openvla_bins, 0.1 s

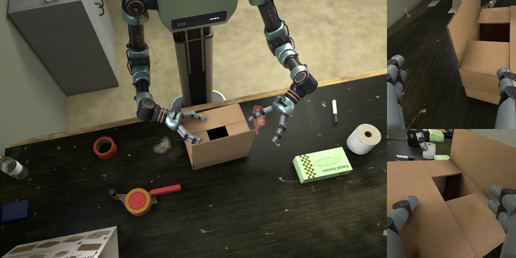R 29 -1 1252, 94 33 10, -20 76 -62, 101, tips 0 -58 146, 12 60 147, -12 61 147. L 280 -2 1206, -64 75 17, -52 -58 63, 126, tips 0 76 146, 12 -74 147, -12 -74 147. Base. Camera 1318, -5 -47 -88

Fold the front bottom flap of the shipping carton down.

128 128 128 128 128 128 213 128 127 128 128 128 128 128 128 128 128 128 128 128 128 128 255 128 128 128 128 128 128 128 128 128 128 128 128
